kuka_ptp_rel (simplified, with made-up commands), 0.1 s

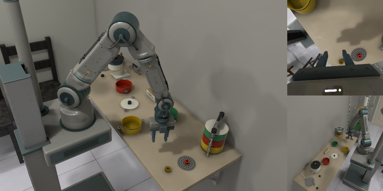R joints 49 31 11 128 -15 23 -91, 357 -247 107, -1 1 -100, 91 -41 -1, 48. Torso joints 583. Base. Camera -207 -902 957, 47 67 -58, 83 -55 4

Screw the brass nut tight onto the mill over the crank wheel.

PTP_REL {A1 2.75, A2 1.70, A3 0.24, A4 -2.27, A5 -0.81, A6 0.63, A7 -3.11}
